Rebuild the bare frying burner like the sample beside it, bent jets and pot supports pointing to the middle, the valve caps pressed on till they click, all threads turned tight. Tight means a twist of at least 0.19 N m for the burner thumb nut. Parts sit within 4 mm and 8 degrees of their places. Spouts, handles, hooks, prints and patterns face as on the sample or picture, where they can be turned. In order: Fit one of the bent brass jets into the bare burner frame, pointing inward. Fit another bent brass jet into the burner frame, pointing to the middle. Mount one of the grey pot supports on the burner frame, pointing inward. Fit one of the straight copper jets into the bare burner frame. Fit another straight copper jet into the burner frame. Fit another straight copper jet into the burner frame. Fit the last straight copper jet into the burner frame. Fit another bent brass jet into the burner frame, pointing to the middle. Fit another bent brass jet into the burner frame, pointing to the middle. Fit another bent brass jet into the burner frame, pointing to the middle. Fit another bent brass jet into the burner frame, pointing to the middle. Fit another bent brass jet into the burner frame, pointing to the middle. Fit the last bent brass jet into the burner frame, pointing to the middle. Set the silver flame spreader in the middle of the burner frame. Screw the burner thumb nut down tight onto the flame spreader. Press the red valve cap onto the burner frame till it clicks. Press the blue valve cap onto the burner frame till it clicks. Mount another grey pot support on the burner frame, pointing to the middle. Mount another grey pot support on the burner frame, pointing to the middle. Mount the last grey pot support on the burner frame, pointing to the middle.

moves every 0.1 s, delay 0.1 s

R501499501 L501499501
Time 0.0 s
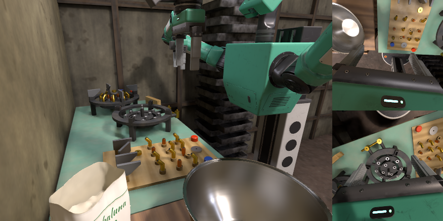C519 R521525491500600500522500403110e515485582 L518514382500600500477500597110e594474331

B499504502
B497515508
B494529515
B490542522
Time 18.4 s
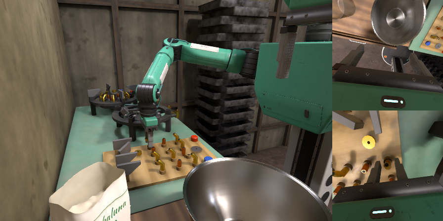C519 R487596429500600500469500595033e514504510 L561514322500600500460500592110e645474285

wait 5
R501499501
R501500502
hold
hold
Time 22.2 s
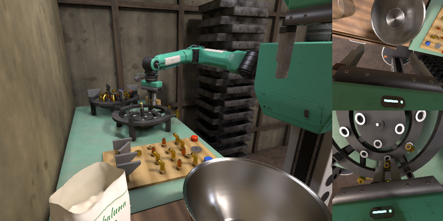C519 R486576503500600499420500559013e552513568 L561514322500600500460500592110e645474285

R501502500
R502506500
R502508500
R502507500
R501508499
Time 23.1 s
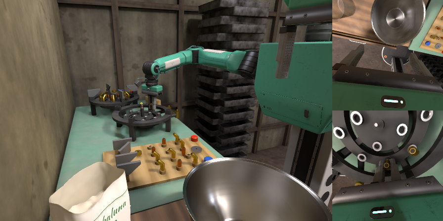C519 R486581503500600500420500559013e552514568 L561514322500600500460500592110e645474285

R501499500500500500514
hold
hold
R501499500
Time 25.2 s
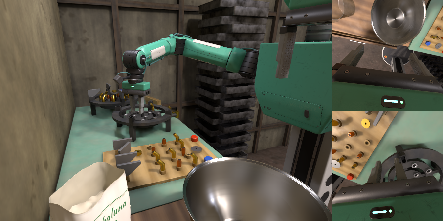C519 R474567441500600500410500543030e519498522 L561514322500600500460500592110e645474285

R490514447499495501500e486506446
R491517450499496501500
R492521456499496501500
R495524468500497500500
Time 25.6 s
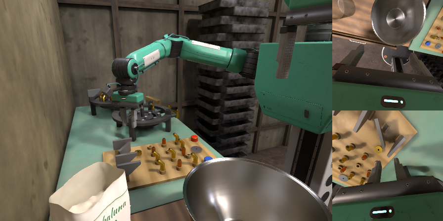C519 R469573419500600500407500536030e513500499 L561514322500600500460500592110e645474285

R498522486
R500515498
R500506502499500501500
hold
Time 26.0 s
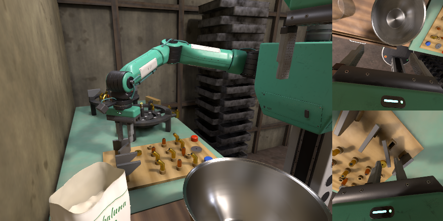C519 R467582410501600500406500534030e511506490 L561514322500600500460500592110e645474285

hold
hold
hold
R501499502
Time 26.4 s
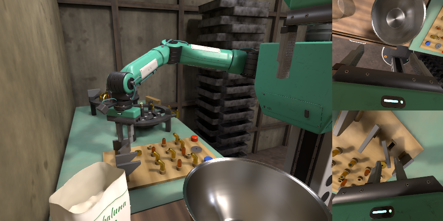C519 R467582410500600500406500533030e511506490 L561514322500600500460500592110e645474285

R501499503
R500499503
hold
hold
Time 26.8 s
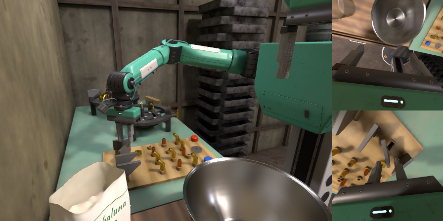C519 R467582410500600500406500533030e511506490 L561514322500600500460500592110e645474285

hold
R501506500500499500500
R501513500
R501517500500499500500
R501517500
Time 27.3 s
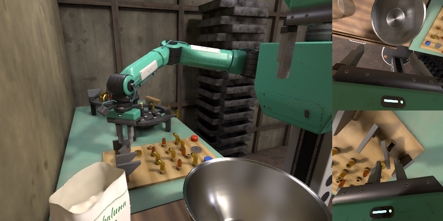C519 R467585410500600500405500533030e511507490 L561514322500600500460500592110e645474285

R501513500
R501508501
R501503501
hold
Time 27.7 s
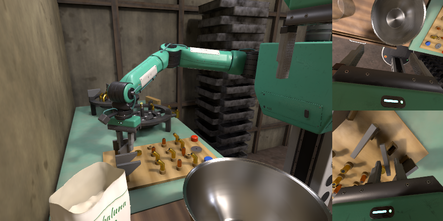C519 R467591410500600500405500532030e510510489 L561514322500600500460500592110e645474285

hold
R501499501500500500469
hold
hold
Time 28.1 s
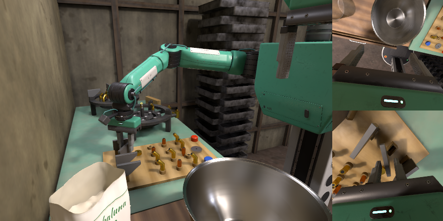C519 R467592410500600500405500532020e510511489 L561514322500600500460500592110e645474285

hold
hold
hold
R500489500
R500478501
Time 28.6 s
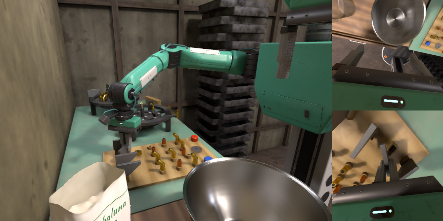C519 R467591410500600500405500532009e510511489 L561514322500600500460500592110e645474285

R501463501
R502455504
R503455518e505477517
R504464534500499500500e507480532
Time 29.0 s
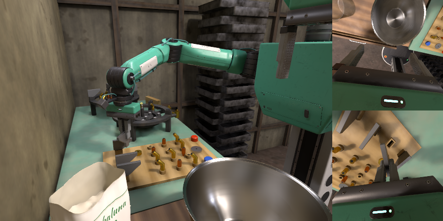C519 R467576411500600500405500532009e511505491 L561514322500600500460500592110e645474285

R506473546e508487542
R507479552e510493547
R508483555500499500500e513494549
R508486555e515495547
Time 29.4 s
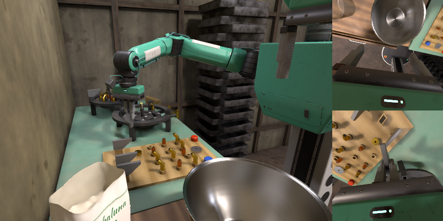C519 R470566430499600499405500531009e515498508 L561514322500600500460500592110e645474285

R508488555500499500500
R508488555500499499500
R508489555500498499500
R508489555
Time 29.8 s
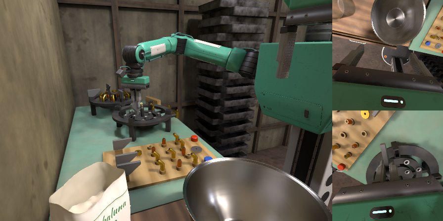C519 R473561453500600499404500529009e523497529 L561514322500600500460500592110e645474285

R508489555
R508489555501499500500e525506538
R508489555e526506535
R508489555500499500500
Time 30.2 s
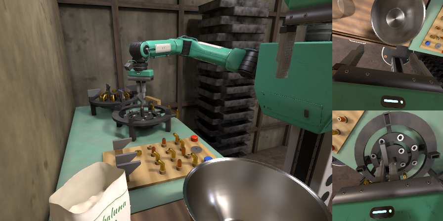C519 R476557476500600499404500527009e533500548 L561514322500600500460500592110e645474285

R508490555500499500500
R508491554
R508494555501499500500
R508498553501498500500
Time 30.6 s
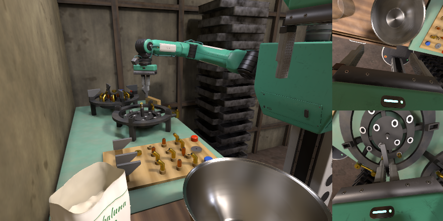C519 R479554500500600499403500526009e546506562 L561514322500600500460500592110e645474285

R507507548
R506515539
R504519523
R503517508
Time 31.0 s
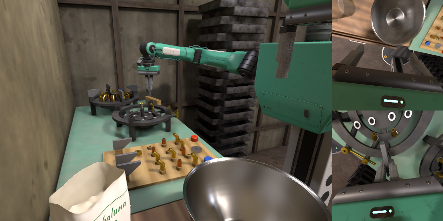C519 R482558518500600499403500525009e557514571 L561514322500600500460500592110e645474285

R501509500
R501502499
hold
hold
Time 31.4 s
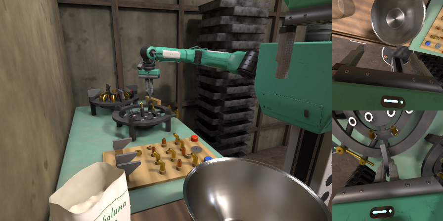C519 R482563519500600500403500524009e558516572 L561514322500600500460500592110e645474285

hold
hold
R502497498
R502497497
hold
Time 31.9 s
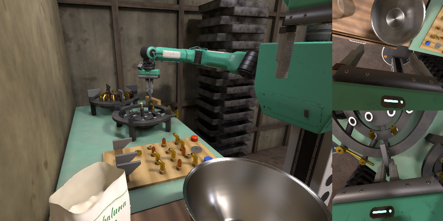C519 R482563519500600500403500525009e558516572 L561514322500600500460500592110e645474285

hold
hold
R501502500
R502506500
R502508500499499500500
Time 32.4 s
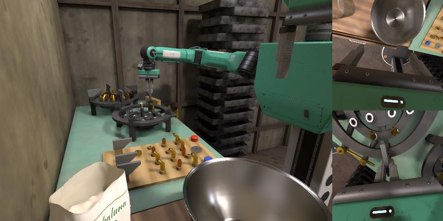C519 R482563519500600500403500524009e558516572 L561514322500600500460500592110e645474285

R501507500
R501507500
R501509500
R502510499
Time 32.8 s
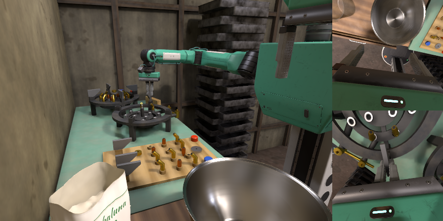C519 R482567519500600499403500524009e559517573 L561514322500600500460500592110e645474285

R502509499
R501505500
hold
hold
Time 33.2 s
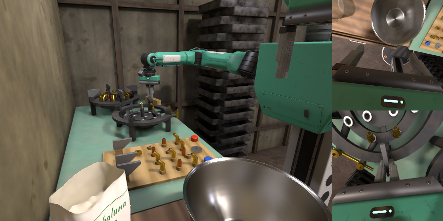C519 R482571519500600499403500524009e559518573 L561514322500600500460500592110e645474285

hold
R501500500500500500515
hold
hold
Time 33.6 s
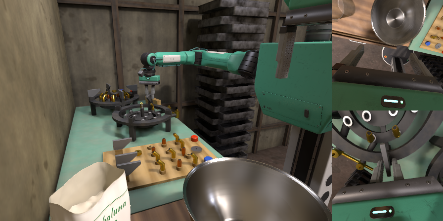C519 R482571519500600499403500524024e559518573 L561514322500600500460500592110e645474285

hold
R502492499
R502482499
R503472493
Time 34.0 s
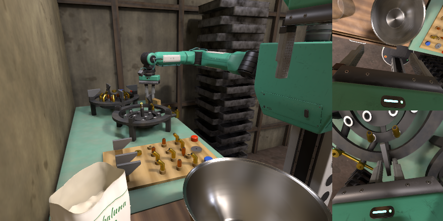C519 R482569519500600499403500524024e559518573 L561514322500600500460500592110e645474285

R507464482e493486494
R513467468500500500509e488484491
R519480455e486484489
R522495447e482486486
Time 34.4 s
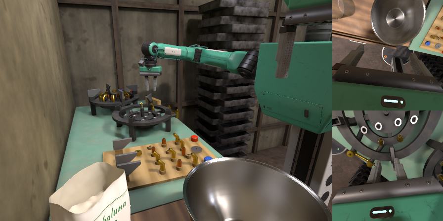C519 R485557510500600499403500524033e557514571 L561514322500600500460500592110e645474285

R522504445
R522510446500500500500
R522513447
R522514447e474485474
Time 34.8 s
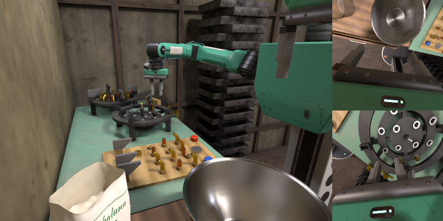C519 R494559487499600500403500524033e549508565 L561514322500600500460500592110e645474285

R522514446e473483471
R522514447
R522515447
R521514448
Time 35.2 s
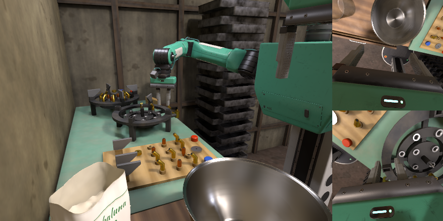C519 R503566464500600500403500524033e537502553 L561514322500600500460500592110e645474285

R521515447e471489454
R521515447e472491450
R521515447e474493449
R521516448e476498446
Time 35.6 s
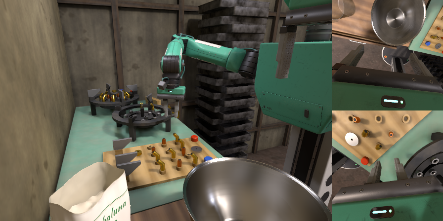C519 R511572442500600500403500524033e525498535 L561514322500600500460500592110e645474285

R521518449e479499445
R520521452
R518523457
R513524469
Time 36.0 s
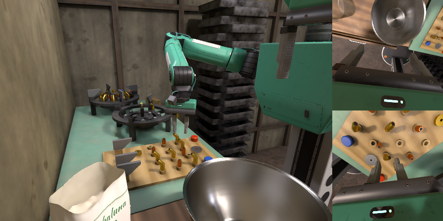C519 R519581421500600500403500524033e516497512 L561514322500600500460500592110e645474285

R507522486
R502515497
R500506502
hold
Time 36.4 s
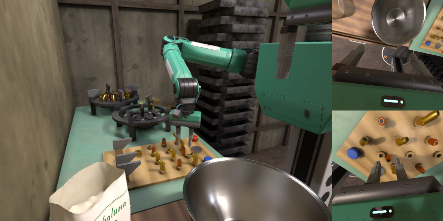C519 R522589414500600500403500524033e513501501 L561514322500600500460500592110e645474285

R500499501
hold
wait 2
R500500502
hold
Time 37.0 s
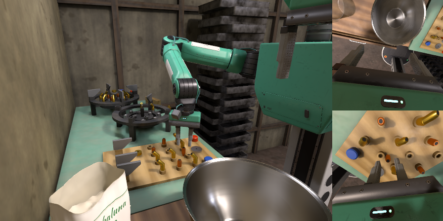C519 R522589415500600500403500524033e513502502 L561514322500600500460500592110e645474285

hold
R501499501
hold
R501500501
R501505501
R501511501
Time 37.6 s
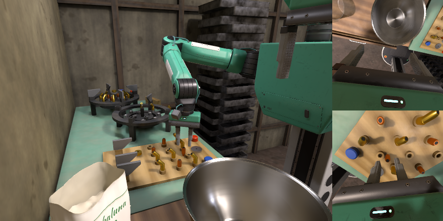C519 R521590415500600500403500524033e513502502 L561514322500600500460500592110e645474285

R500514500
R500514501
R501511501e499503495
R501508501e499502496
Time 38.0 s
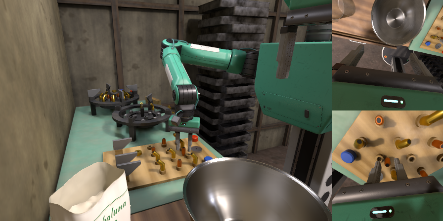C519 R521595415500600500403500524033e512505501 L561514322500600500460500592110e645474285

hold
hold
hold
R501499501500500500467
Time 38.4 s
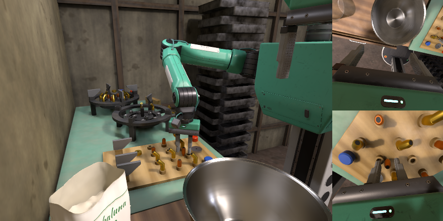C519 R521597415500600500403500524033e512505500 L561514322500600500460500592110e645474285

hold
hold
hold
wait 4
R501490501
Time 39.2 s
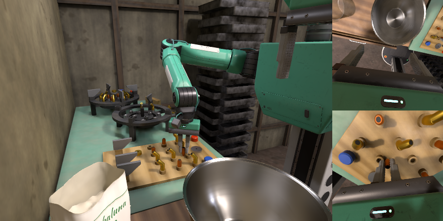C519 R521597415500600500403500524013e512505500 L561514322500600500460500592110e645474285

R500479502
R496465507
R491456514
R485456525
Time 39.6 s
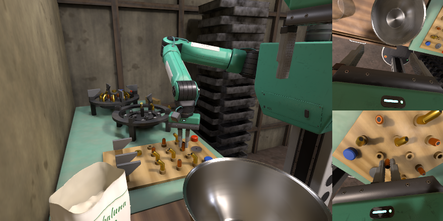C519 R521589416500600500403500524013e513501503 L561514322500600500460500592110e645474285

R479463534e513487539
R474471540e515491542
R472477543
R471482544
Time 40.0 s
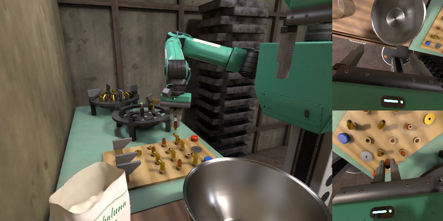C519 R512573429500600499403500524013e519496519 L561514322500600500460500592110e645474285

R471484545
R471486545
R471486545e517504531
R471486545e517503528
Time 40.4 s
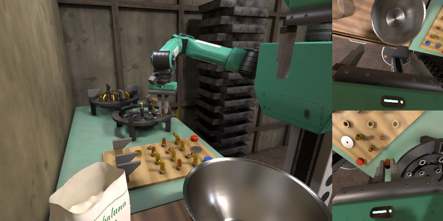C519 R500566447500600499403500524013e526498536 L561514322500600500460500592110e645474285

R471487545e515505524
R471488546e514508522
R471489545e513505518
R471491545
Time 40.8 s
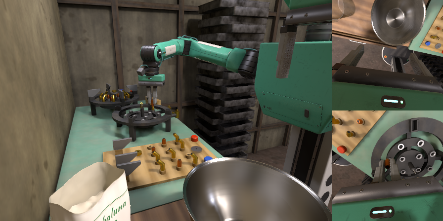C519 R487561467500600499403500524013e534500548 L561514322500600500460500592110e645474285

R471495545
R472505545
R473514543
R480527532
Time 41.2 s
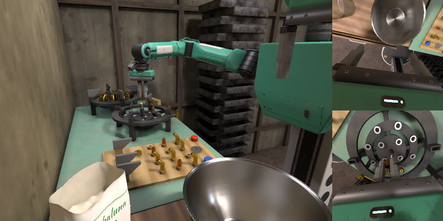C519 R475560486500600499403500524013e539504555 L561514322500600500460500592110e645474285

R487536521e498509500
R494533509
R499522502
R502510500
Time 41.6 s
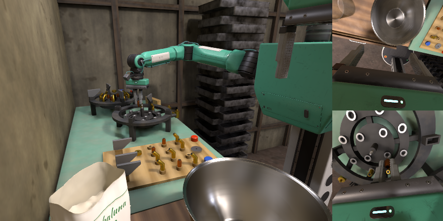C519 R468573496500600499403500524013e539508556 L561514322500600500460500592110e645474285

R502503500
hold
R501498499
hold
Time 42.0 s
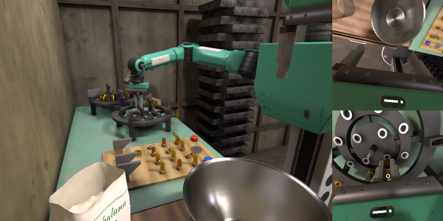C519 R468576496500600499403500524013e539509556 L561514322500600500460500592110e645474285

hold
R502498499
R502498498
hold
hold
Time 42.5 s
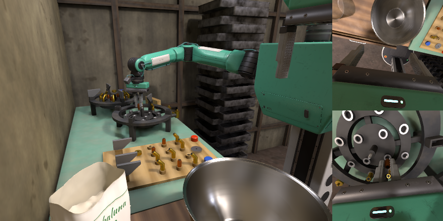C519 R468576495500600499403500524013e539509556 L561514322500600500460500592110e645474285

hold
R501502501
R501506501
R501508500
R501508500
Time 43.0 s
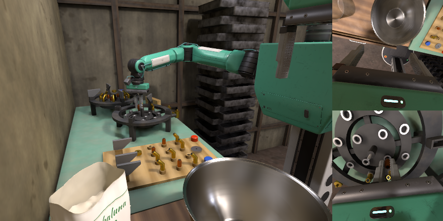C519 R468578496500600499403500524013e539509556 L561514322500600500460500592110e645474285

R501508500
R501508500
hold
hold
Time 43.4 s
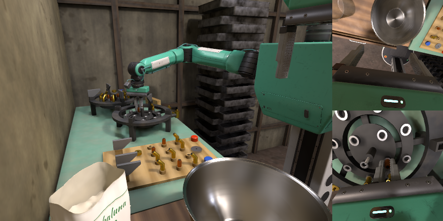C519 R468582496500600499403500524013e538510556 L561514322500600500460500592110e645474285

hold
hold
R501500500
hold
hold
R501500500500500500514
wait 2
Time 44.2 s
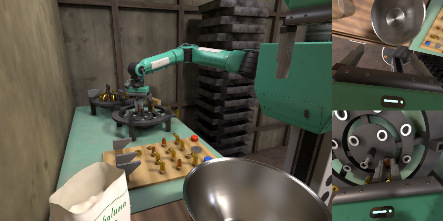C519 R468582496500600499403500524025e538510556 L561514322500600500460500592110e645474285

hold
R502493500
R502483500
R503469497
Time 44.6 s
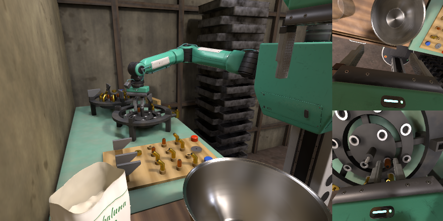C519 R468580496500600499403500524027e538510556 L561514322500600500460500592110e645474285

R505456492e500485497
R510452483
R516456472
R522470462501500500506
